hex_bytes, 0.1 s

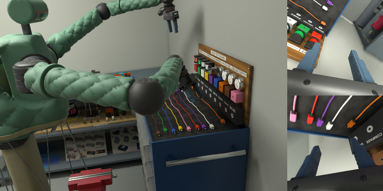R 221 457 1063, 45 78 -44, 71 -1 71, 58. L 176 182 1561, 13 99 7, -44 0 90, 55. Camera 587, -4 37 93, 100 10 0

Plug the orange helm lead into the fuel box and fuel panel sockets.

7F383887B8427C586179E8617C58C97D075E750C25
